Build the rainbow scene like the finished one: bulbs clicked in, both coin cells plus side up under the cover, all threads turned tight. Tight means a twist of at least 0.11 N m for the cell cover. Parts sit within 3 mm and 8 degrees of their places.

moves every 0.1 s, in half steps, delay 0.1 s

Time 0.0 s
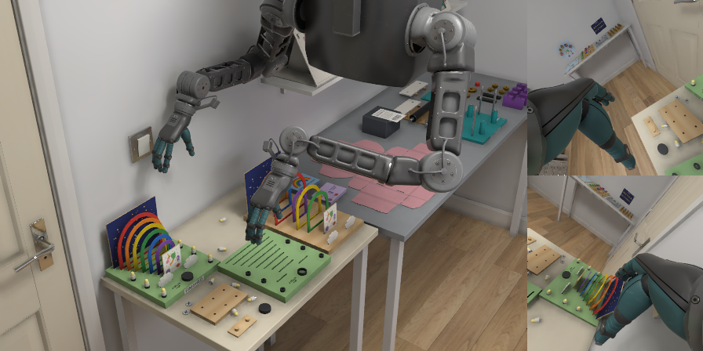C530 R428736684500600500439500421096t515488623i521606624m504606625r487607622e495694777 L492739601500600500560500580096t515512623i521394624m504394625r487393622e596705605

hold
R515504488 L512492515
R537512472 L531478540
R560520454 L551468563
R574524445 L560460575
R578524439 L556462572e524508513
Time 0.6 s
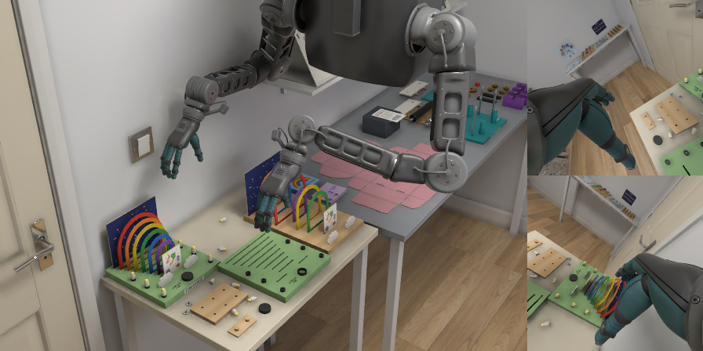C530 R437739678499600500439500421096t515488623i521606624m504606625r487607622e498697775 L499734610499600500560500580096t515512623i521394624m504394625r487393622e600706607

R580524438 L546468560
R578524437 L530480538
R578526439 L512490517
R579526441
R578526439 L500500500
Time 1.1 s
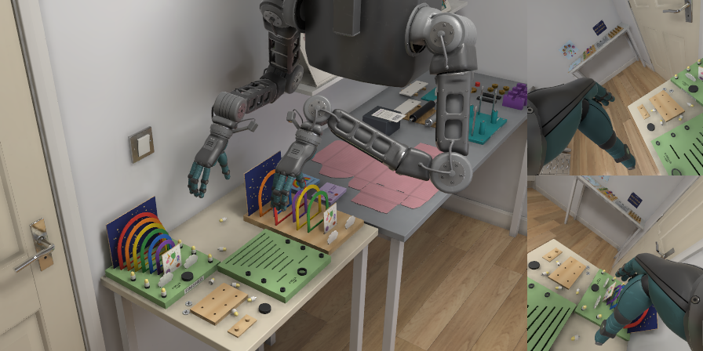C530 R457745662499600500439500421096t515488623i521606624m504606625r487607622e508704765 L507728620500600500560500580096t515512623i521394624m504394625r487393622e604708609

R578526439e518516466
R580524438e504516469
R577526442e494514470
R579526441e485516467
R568522447e484514467
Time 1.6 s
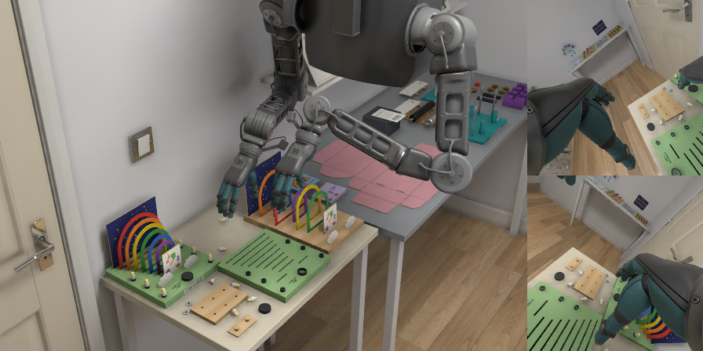C530 R478752646499600500439500421096t515488623i521606624m504606625r487607622e513709755 L507728620500600500560500580096t515512623i521394624m504394625r487393622e604708609

R555518458e490514470
R537512472e495508479
R517504488e495504491
hold
hold
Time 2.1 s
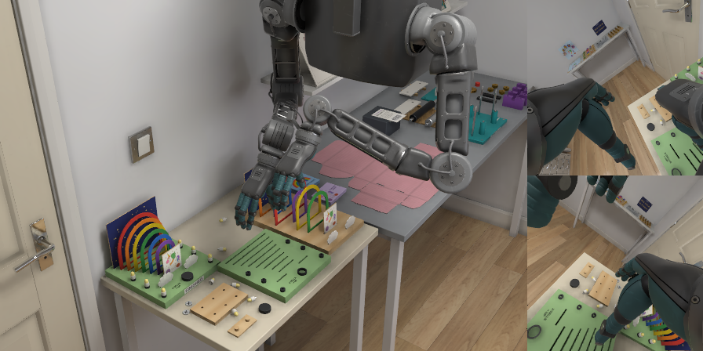C530 R488755638499600500439500421096t515488623i521606624m504606625r487607622e511712749 L507728620500600500560500580096t515512623i521394624m504394625r487393622e604707609

L501500496
L503500467
L508500436
L512500407
L514500398
L513498392e538468457
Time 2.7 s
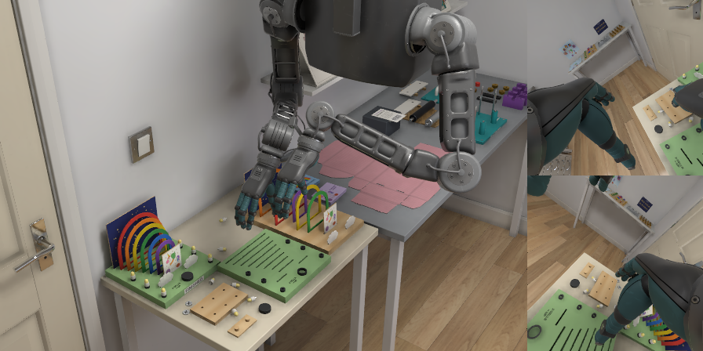C530 R488755638500600500439500421096t515488623i521606624m504606625r487607622e510712749 L509728609500600500560500580096t515512623i521394624m504394625r487393622e608705605

L513498392e534468459
L513498392e532468464
L514502394e528472469
L513500392e524470471
L513500392
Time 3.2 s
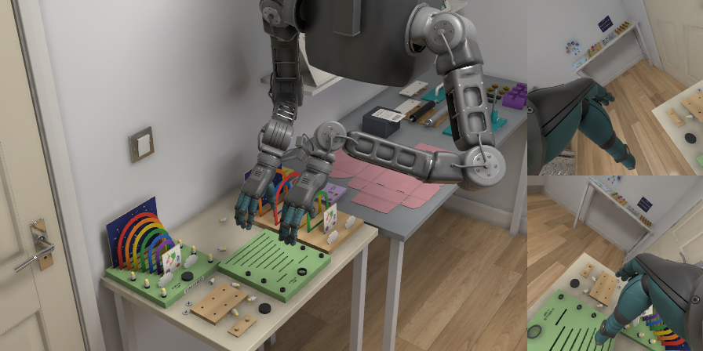C530 R488755638500600500439500421096t515488623i521606624m504606625r487607622e510712749 L512728582500600500560500580096t515512623i521394624m504394625r487393622e617697595

L514498394
L514500398
L512500411
L508500430
L505500460
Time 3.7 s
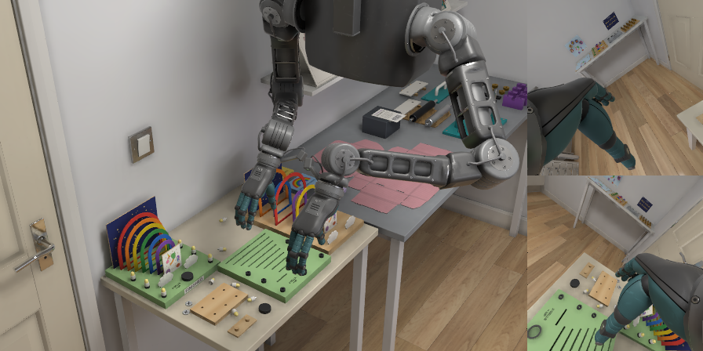C530 R488755638500600500439500421096t515488623i521606624m504606625r487607622e510712749 L516728555500600500560500580096t515512623i521394624m504394625r487393622e620691589

hold
hold
hold
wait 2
Rm500499500
Ri498500500m500485500r500492501
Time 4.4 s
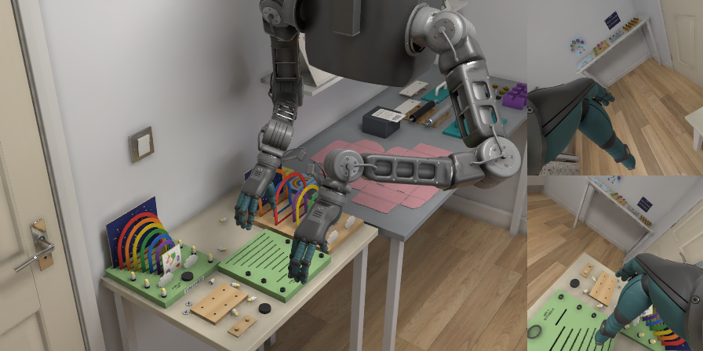C530 R488755638499600500439500421096t515488623i521606624m504606625r487607622e510712749 L517728550500600500560500580096t515512623i521394624m504394625r487393622e620690588

Ri496500500m500453485r500462496
Ri495500500m501445465r502437471
Rm502459453r502447450
Ri498500500m502483465r503474454
Rr501496473
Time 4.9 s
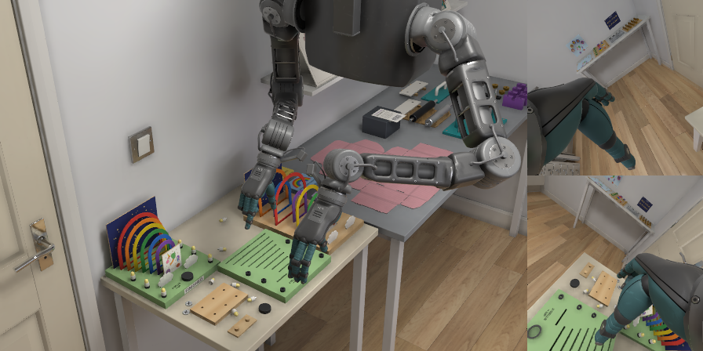C530 R488755638499600500439500421074t515488623i516604624m505548592r489544594e511712749 L517728550500600500560500580096t515512623i521394624m504394625r487393622e620690588

Rm501499495
Rr500500496
Rm500500499
R498500494499498503500r500500499
R497500484496496508500
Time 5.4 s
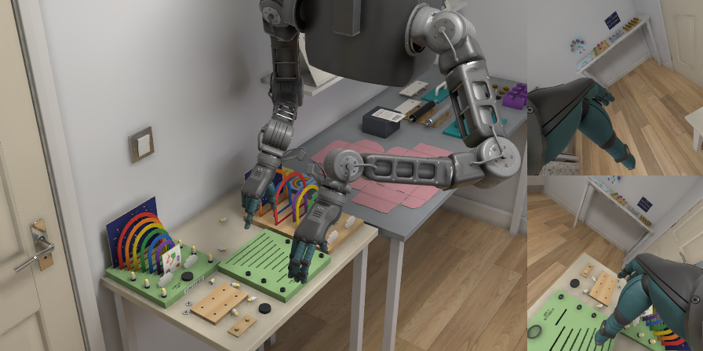C530 R488755638499600500439500421072t515488623i515605624m506544575r490540566e510712749 L517728550500600500560500580096t515512623i521394624m504394625r487393622e620690588

R495498472492492513500
R495494460487488517500e479506488
R495490449484484522500e471506484
R496488440480480528500e468506479
R504486431478474533500e465506478
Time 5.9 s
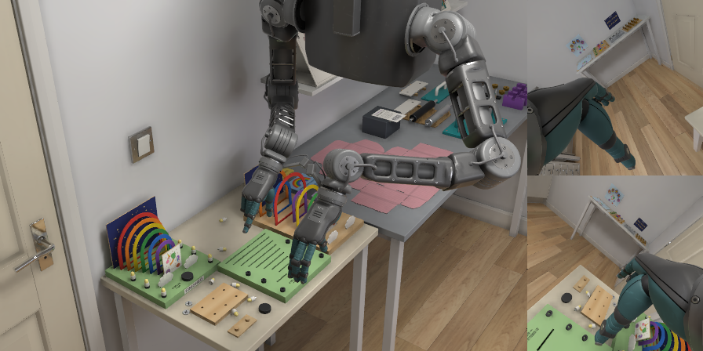C530 R486753628485598490449483416072t515488623i515606624m506544574r490540566e507713746 L517728550500600500560500580096t515512623i521394624m504394625r487393622e620690588

R510484425476466536500e459506474
R521480419474460541500e454504469
R533482419473452543500e449502469
R548488424474444547500e446500466
R561496430477436550500e441496465
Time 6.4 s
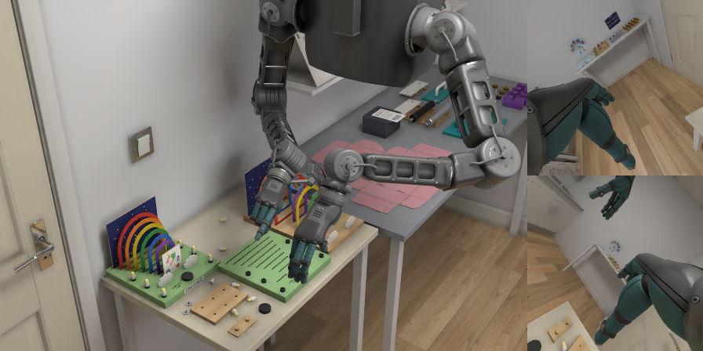C530 R490748607461583459491453412072t515488623i515606624m506544574r490540566e496714739 L517728550500600500560500580096t515512623i521394624m504394625r487393622e620690588

R573510443480430551500e438492462
R582530461487422553500e436488461
R578554482494416557500e436484461
R564574501500414561500e435482459
R539588514506414566500e436478456
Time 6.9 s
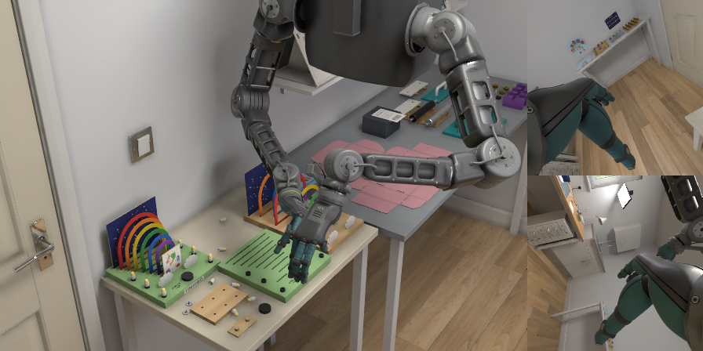C530 R510755595467557425567458439072t515488623i515606624m506544574r490540566e481712729 L517728550500600500560500580096t515512623i521394624m504394625r487393622e620690588

R512596523510414571500e440476455
R490594531512416572500e445474451
R487586543515416567500e450472452
R497576558521416556500e453470450
R513568582532418544500
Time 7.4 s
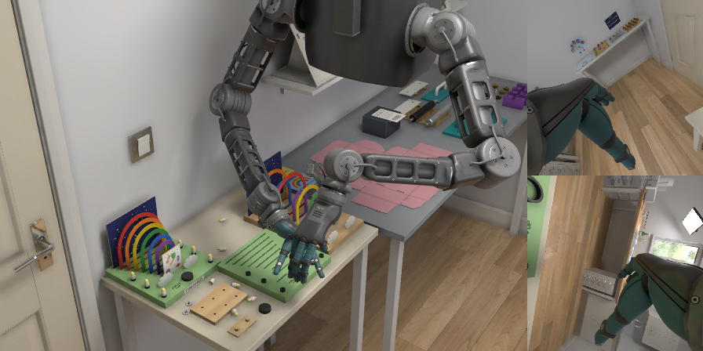C530 R513777603496553415599515505072t515488623i515606624m506544574r490540566e467706718 L517728550500600500560500580096t515512623i521394624m504394625r487393622e620690588

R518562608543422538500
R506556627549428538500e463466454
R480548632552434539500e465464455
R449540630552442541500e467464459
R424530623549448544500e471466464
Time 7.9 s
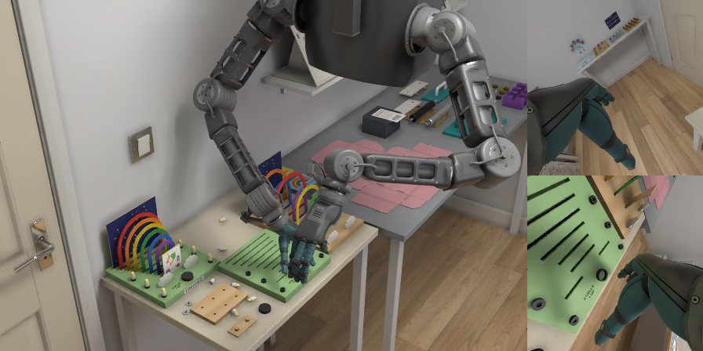C530 R512793634518584448564530570072t515488623i515606624m506544574r490540566e457698707 L517728550500600500560500580096t515512623i521394624m504394625r487393622e620690588

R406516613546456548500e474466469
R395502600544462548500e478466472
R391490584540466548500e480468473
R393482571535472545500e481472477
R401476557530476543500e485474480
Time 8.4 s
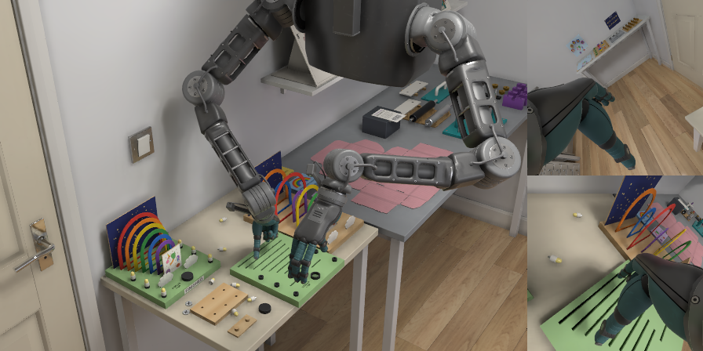C530 R485796661490598486524516596072t515488623i515606624m506544574r490540566e450689700 L517728550500600500560500580096t515512623i521394624m504394625r487393622e620690588

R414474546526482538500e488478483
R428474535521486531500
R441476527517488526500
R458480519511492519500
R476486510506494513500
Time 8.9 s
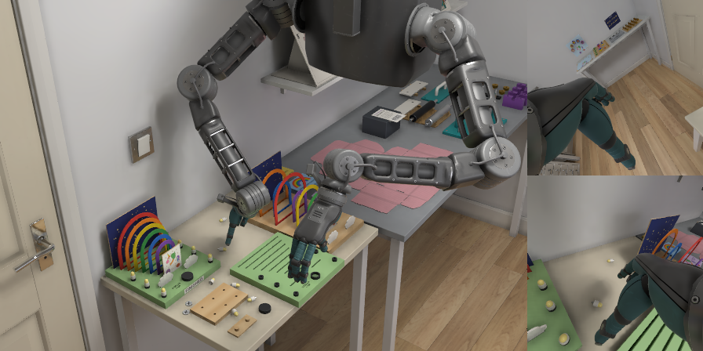C530 R464789671463593501507502600072t515488623i515606624m506544574r490540566e446683696 L517728550500600500560500580096t515512623i521394624m504394625r487393622e620690588

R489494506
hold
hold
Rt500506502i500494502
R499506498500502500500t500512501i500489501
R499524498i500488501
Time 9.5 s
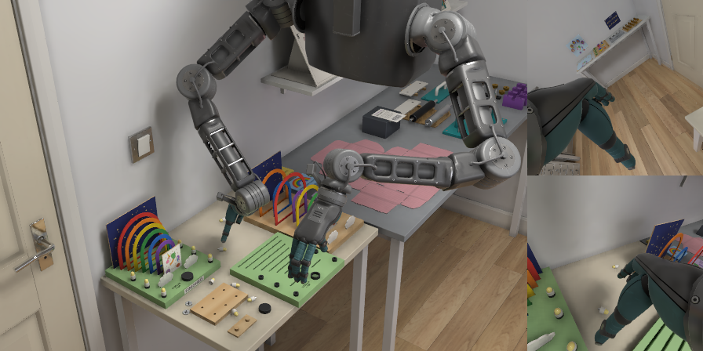C530 R461787672460591502505500600070t515489623i515604624m506544574r490540566e446683696 L517728550500600500560500580096t515512623i521394624m504394625r487393622e620690588

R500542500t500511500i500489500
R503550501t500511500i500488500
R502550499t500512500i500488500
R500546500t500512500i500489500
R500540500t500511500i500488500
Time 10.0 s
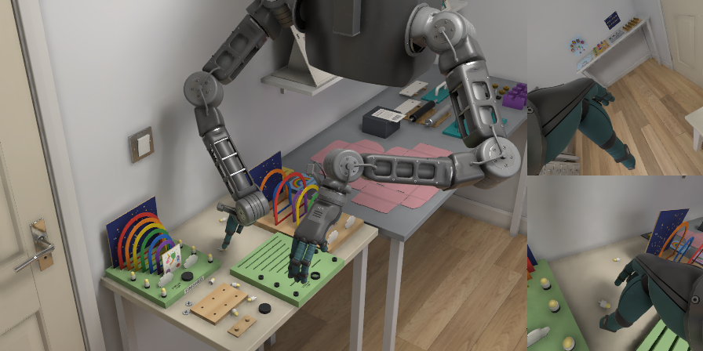C530 R461797672460591502506500600040t515508625i515583626m506544574r490540566e451688694 L517728550500600500560500580096t515512623i521394624m504394625r487393622e620690588

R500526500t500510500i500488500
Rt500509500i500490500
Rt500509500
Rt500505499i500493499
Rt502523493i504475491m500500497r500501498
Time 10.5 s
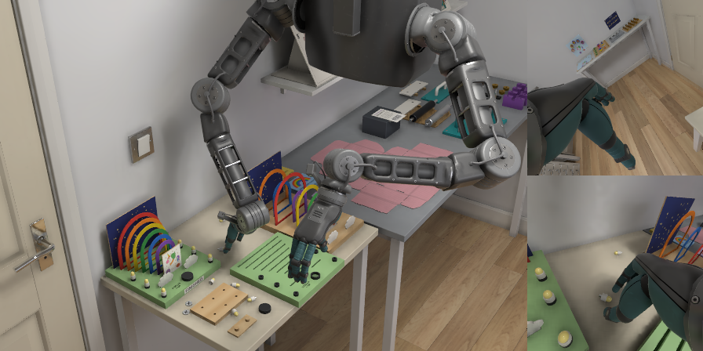C530 R461803672460591502506500600017t515523625i516568626m506544574r490540566e455691693 L517728550500600500560500580096t515512623i521394624m504394625r487393622e620690588

R498500501501500502500t500507498i500492498m500500499r500500499
R491506505501502508500t499497501i498508502m500500501r500500501
R484514508501504515500
R482518508501504515500r500500501
R486516507502504512500
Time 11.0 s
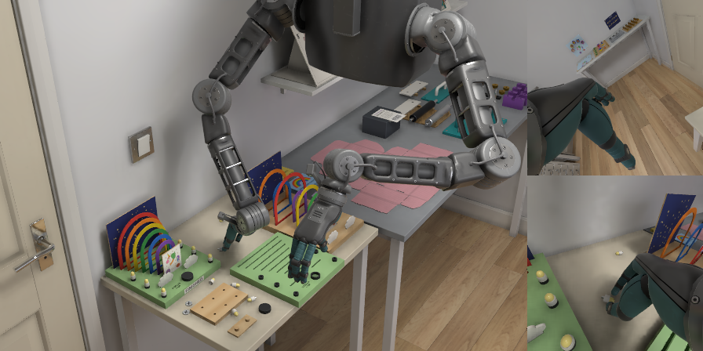C530 R459804673455589503507500600009t515530624i515564625m506544574r490540566e457692692 L517728550500600500560500580096t515512623i521394624m504394625r487393622e620690588

R493514504
R498512501
R499508498
hold
Rt500499501
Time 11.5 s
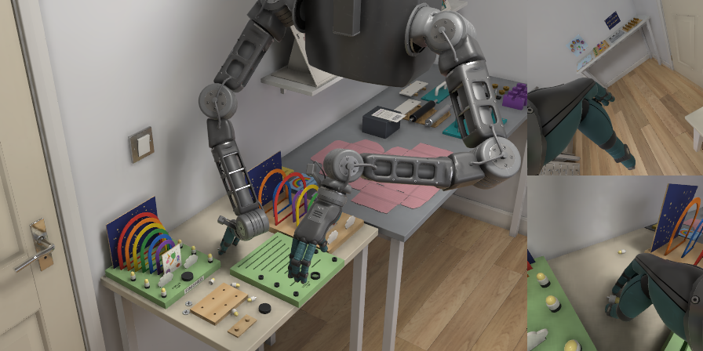C530 R457807674450587505509500600012t515528624i515567626m506544574r490540566e460695691 L517728550500600500560500580096t515512623i521394624m504394625r487393622e620690588

hold
Rt500503501i500494500
R498502501t499504500
R498500501t499505500i500494500
R499500503t499506500i501493500
Ri501494500
Ri501493500
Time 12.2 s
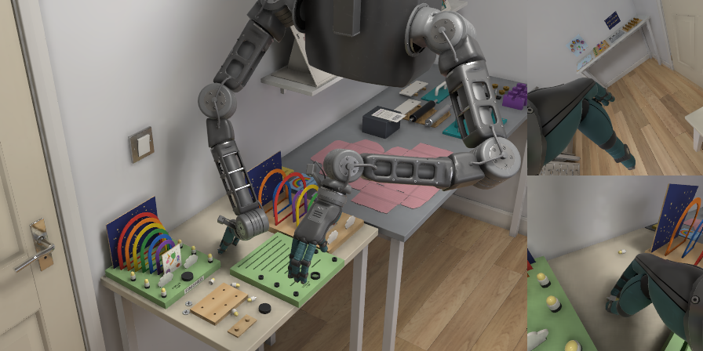C530 R457807674450587504509500600004t516533625i516559626m506544574r490540566e460694692 L517728550500600500560500580096t515512623i521394624m504394625r487393622e620690588

R500500500t500505498i501495498m500500499r500500499
Rt500509496i501492496m500500497r500500497
R499498498t500511496i501492496
R501486497t501507498i501494498m500500497r500500497
R501472497499504496500t501504499i501496499m500500497r500500497
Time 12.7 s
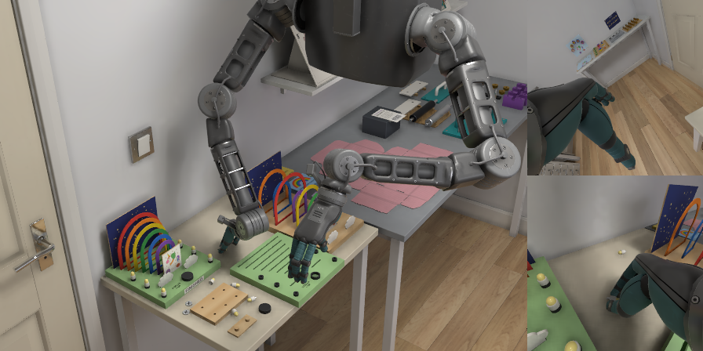C530 R457806674450587505509500600002t515534624i516558625m506544572r490540564e460694692 L517728550500600500560500580096t515512623i521394624m504394625r487393622e620690588

R501454491496510482500m500500497
R505444484495518468500m500500497r500501498
R512454468493524454500
R523472456489530444500t500506499i500494498
R527488450487532439500m500500499r500500499
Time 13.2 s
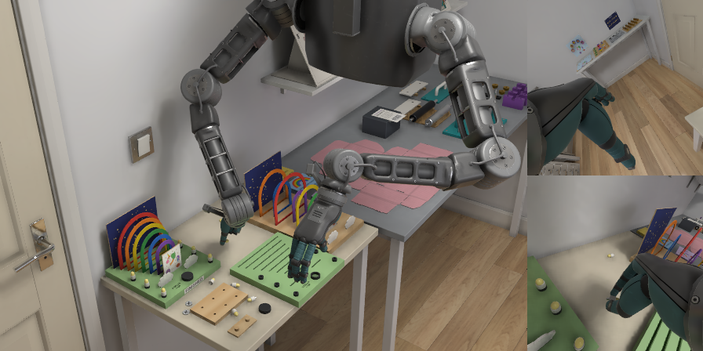C530 R460796669474596506523500597002t516534624i516558626m507544568r490541560e449686697 L517728550500600500560500580096t515512623i521394624m504394625r487393622e620690588

R527496449487534437500t501508498i501493498m500500498r500501498
R527502450487534437500i501492497
R530502452485534439500t501509497i501491497m500500497r500501498
R532504451480536443500r500501498
R536504452474542450500m500501498
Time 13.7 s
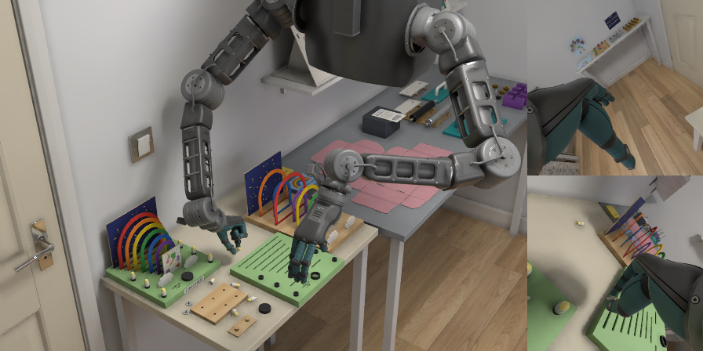C530 R470795656529596493549491587002t516534624i516558625m507544565r490542558e449688699 L517728550500600500560500580096t515512623i521394624m504394625r487393622e620690588

R538504455467548460500m500501498
R540504457464552470500
R540504457462554477500
R542504456460556482500
R543504458460558482500
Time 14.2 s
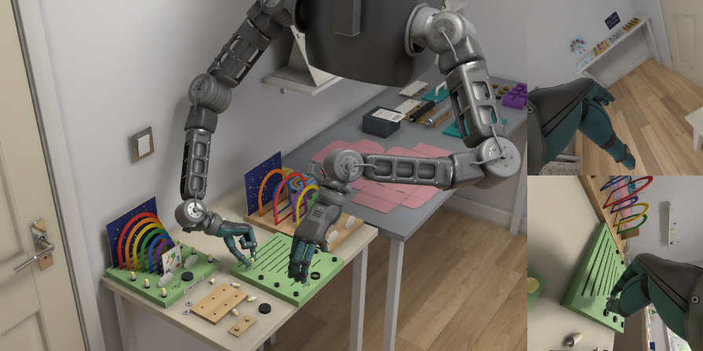C530 R480795642543575450580494560002t516534624i516558625m507545563r490543557e453695708 L517728550500600500560500580096t515512623i521394624m504394625r487393622e620690588

R541506460461556484500
R536516464466550486500
R529524473473540488500
R518520485483524493500
Rt501508498i501493498r500500499
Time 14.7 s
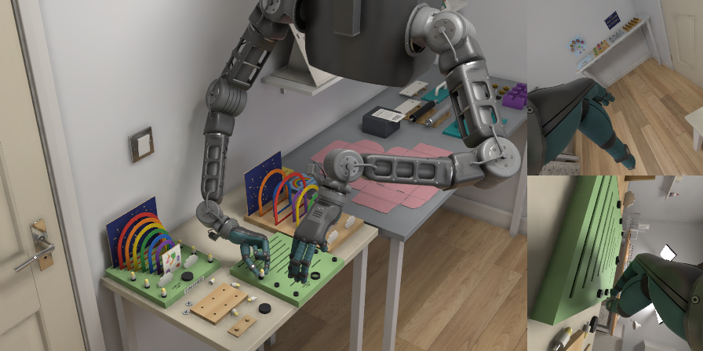C530 R488798632522552417597495523002t516534624i516558625m507545563r490543557e464704722 L517728550500600500560500580096t515512623i521394624m504394625r487393622e620690588

Rt501505499i501496499m500499501r500499500
Rt501504499m500499503r500499502
Rm500499504r500499503
hold
R501502502
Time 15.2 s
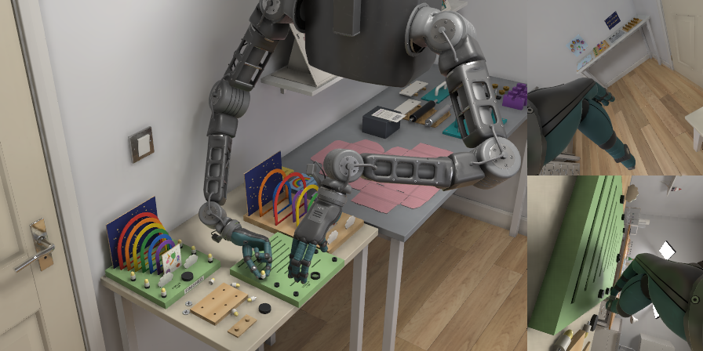C530 R488798632521550416598496522002t516534624i516558626m507544566r490542559e466706722 L517728550500600500560500580096t515512623i521394624m504394625r487393622e620690588

R501504502
R501506502498500501500
hold
R501504502m500500501r500499501
R500502500
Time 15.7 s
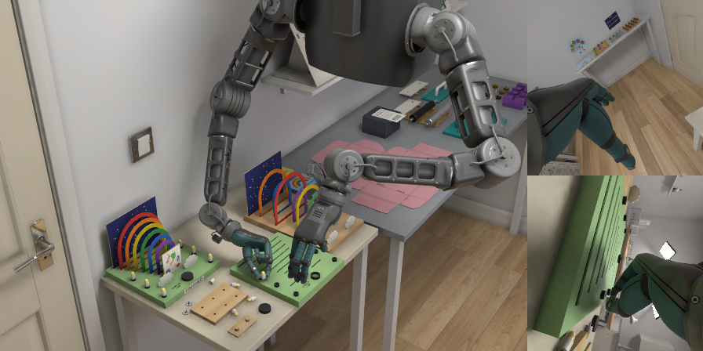C530 R488799632521550416598496522002t516534624i516558626m507544567r490542559e467706722 L517728550500600500560500580096t515512623i521394624m504394625r487393622e620690588

hold
R499502498
hold
R500502500
R500502500
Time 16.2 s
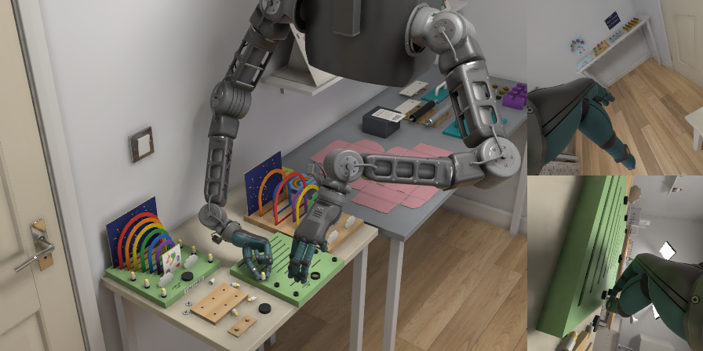C530 R488800632521550416598496522002t516534624i516558626m507544568r490541560e467706721 L517728550500600500560500580096t515512623i521394624m504394625r487393622e620690588

R500504500
hold
R500502500
hold
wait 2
Rt500502499i500498499
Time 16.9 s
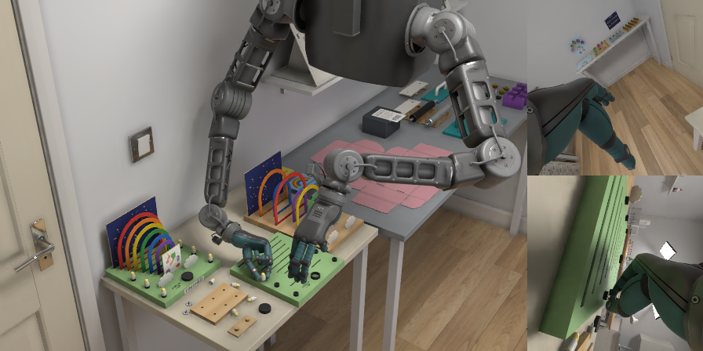C530 R488801632521550416598496522002t516534624i516558626m507544568r490541560e467706721 L517728550500600500560500580096t515512623i521394624m504394625r487393622e620690588

Rt500501500i500499500
Rt500498500i500502500
Rt500496500i500504500
Rt500494500i499507500m500500502r500500502
Rt499496500i499505500r500499504
Rt499499500m500500502r500499504
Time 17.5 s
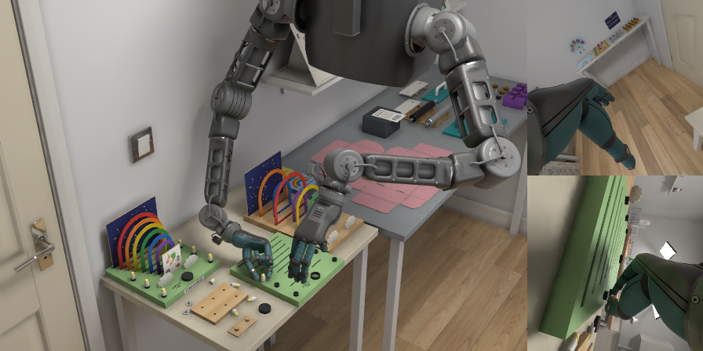C530 R488801632521550416598496522010t516529625i516564626m507544569r490541561e467706721 L517728550500600500560500580096t515512623i521394624m504394625r487393622e620690588

Rm500500502r500500503
R502486499m499500502r500500502 L503508514500508500500
R506462498501502497500m499500502 L509522537500524500500
R514438491502512487500m500500502r500500501 L515536562500538500500
R531422479501526472500m500500502 L518544578500546500500
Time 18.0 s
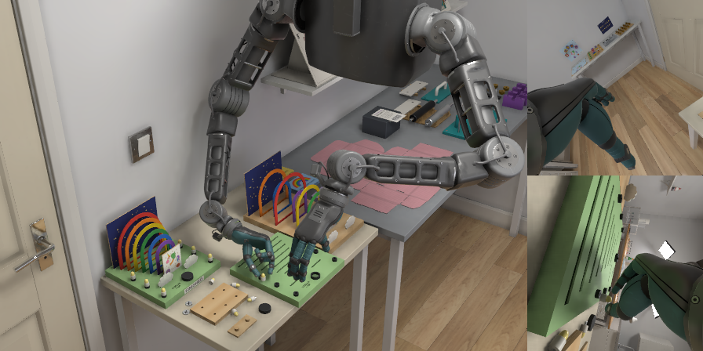C530 R489796632520550416598495520011t515529624i515565626m506544572r490540565e466705724 L518731555500600500568500573096t515512623i521394624m504394625r487393622e623690589

R543412466501536460500m500500502 L520548584500550500500
R548408462501540455500 L521548586502552499500
R548404460501542455500 L521548586502550499500e537484504
R550404462501542455500 L519548586502542499500e529488505
R550404462501542453500 L520550584506522498500
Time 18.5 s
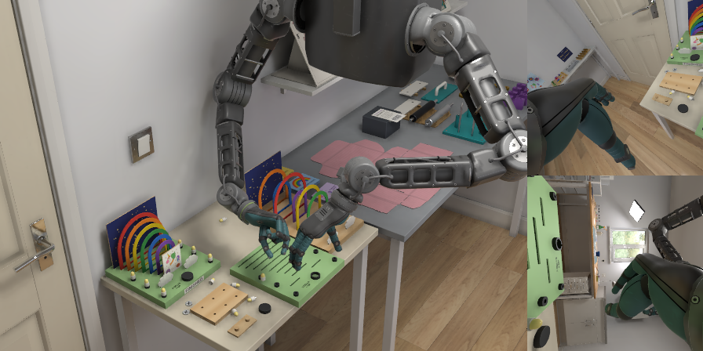C530 R500772623509547412591461488011t515529624i515565626m506544574r490540566e468705737 L523743577501600500593500537096t515512623i521394624m504394625r487393622e634688592

R550404462501542453500 L519548585511494496500
R548404460503538453500 L518548583514472493500
R548404460508532451500 L518546583516460490500
R545402459512528447500 L517542573514458491500
R545402459513526447500 L514534559512464492500
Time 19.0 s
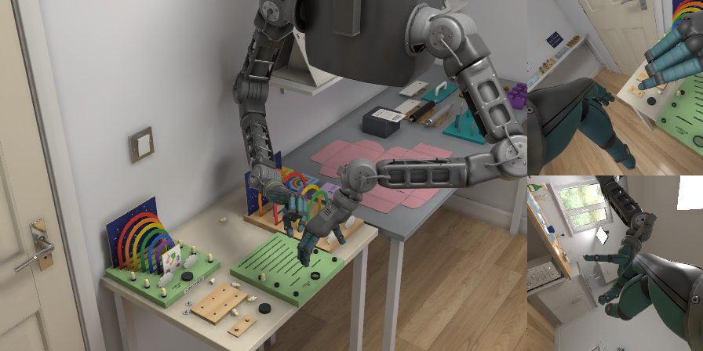C530 R512748613500550413558430459011t515529624i515565626m506544574r490540566e481709746 L528755599505599511587491549096t515512623i521394624m504394625r487393622e637694600

R548402460513524445500 L509524539509476495500
R545402459513522445500 L504510518503488497500
R545402459515522444500 L501502504
R545402459515522446500 L500500500500500500500
R542412462513522451500
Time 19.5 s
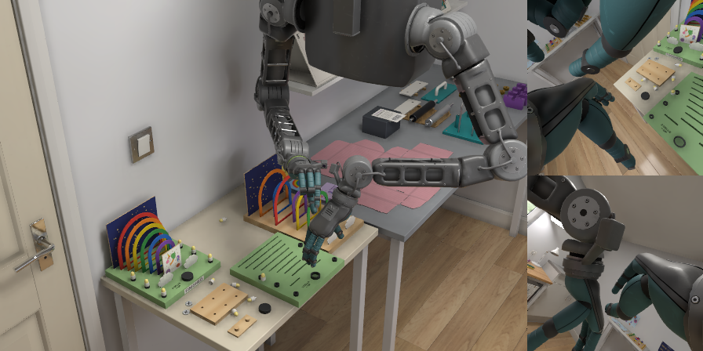C530 R524723603509559420509419442011t515529624i515565626m506544574r490540566e498713745 L529759606506599516578486561096t515512623i521394624m504394625r487393622e637699608

R534428469510518461500
R521452480507512472500
R509476490
hold
R500500500500500500500
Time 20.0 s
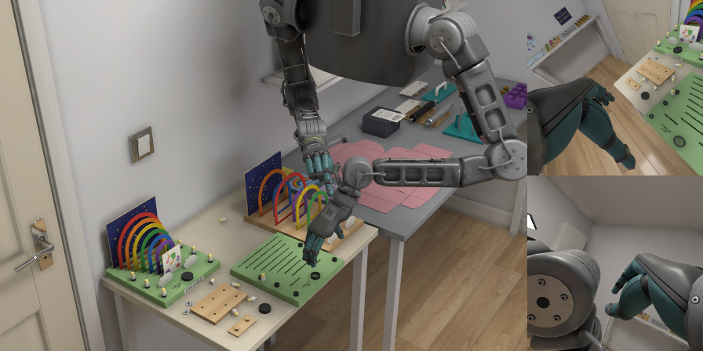C530 R530710597516561423482425437011t515529624i515565626m506544574r490540566e521713739 L529759606506598516578486561096t515512623i521394624m504394625r487393622e637699608

hold
B500500499
B500500495
B501500490
B502500484
B503500479
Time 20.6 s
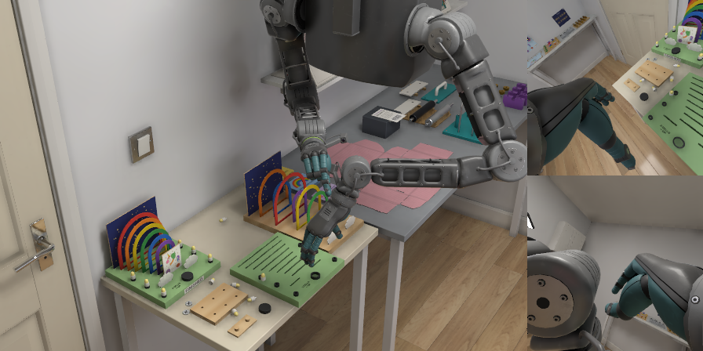C530 R528710598515561422481425437011t515529624i515565626m506544574r490540566e521713739 L528759606506599516579486559096t515512623i521394624m504394625r487393622e636699607

B503500473
B503500468
B504500462
B505501457
R500500500 B506501452
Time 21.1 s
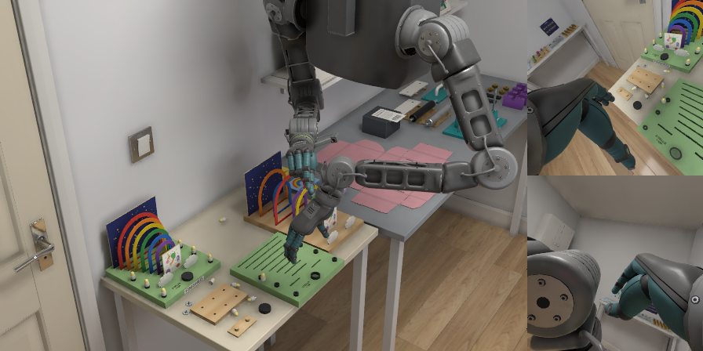C530 R517710600506561421474425440011t515529624i515565626m506544574r490540566e525713742 L517759609508599515585486550096t515512623i521394624m504394625r487393622e626699599

B507501448
B508501443
B508502439
B509502435
B510503431
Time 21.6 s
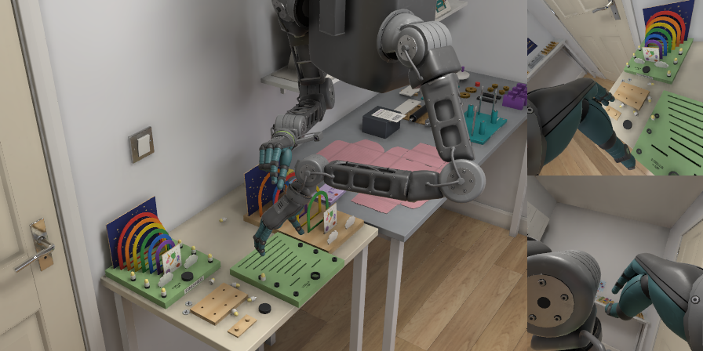C530 R497710608490561421462425446011t515529624i515565626m506544574r490540566e533713745 L500759616511599514593486532096t515512623i521394624m504394625r487393622e605699585

B511504427
B512505424
B512506421
B513508418
B513508416
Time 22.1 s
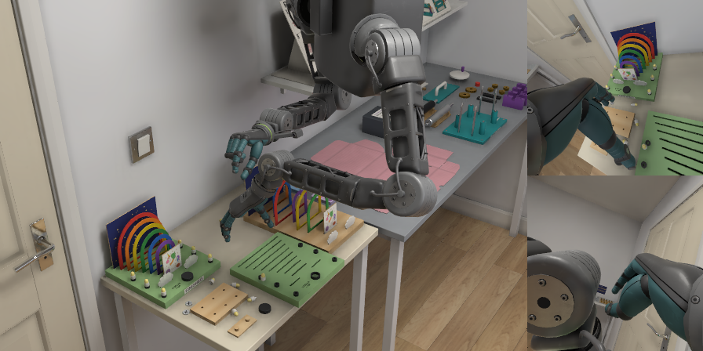C530 R475710622470561427449425458011t515529624i515565626m506544574r490540566e545713745 L479759630514599510599486506096t515512623i521394624m504394625r487393622e572699572

B513509414
B513511412
B513512411
B513513410
B511514409
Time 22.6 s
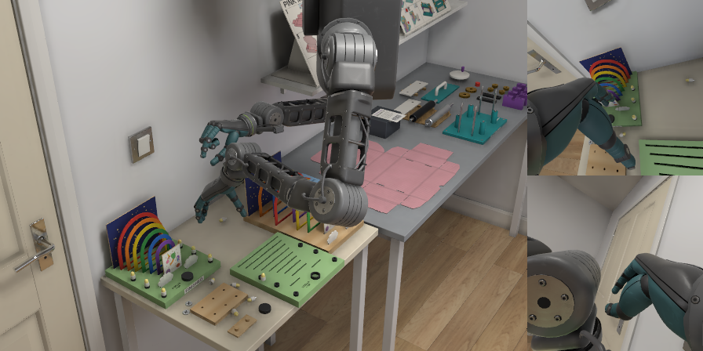C530 R454710643449561440439425476011t515529624i515565626m506544574r490540566e559713738 L461759648516599505596486476096t515512623i521394624m504394625r487393622e532699565

B510515408
B510516408
B509516409
B508516410
B506516411
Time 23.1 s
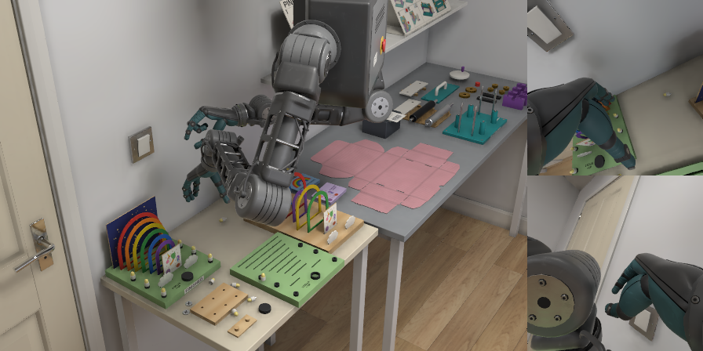C530 R443710667432561459434425497011t515529624i515565626m506544574r490540566e573713724 L451759671517599500583485446096t515512623i521394624m504394625r487393622e492699569

B505517412
B504516413
B503515415
B501514418
B500514421
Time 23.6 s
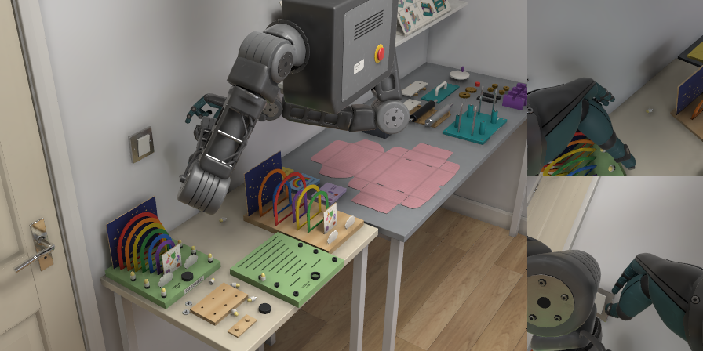C530 R443710692423561482436425517011t515529624i515565626m506544574r490540566e583713706 L451759693516599495562486423096t515512623i521394624m504394625r487393622e458699583

B500513424
B500512427
B499511430
B498510434
B498508438
